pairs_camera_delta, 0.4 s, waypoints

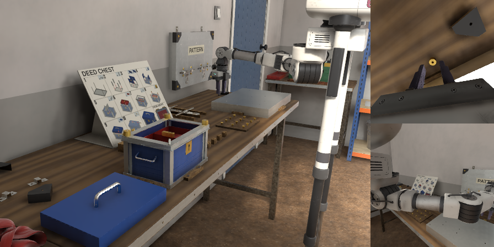R 208 -188 2064, -2 96 28, 75 -17 64, 36. Base. Camera 445, 2 -96 -28

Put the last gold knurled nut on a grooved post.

position x=-1 y=+31 z=+8 rotation rx=+0.0 ry=-0.1 rz=+0.2 | base forward=+0 left=+0 turn_left=+0.0
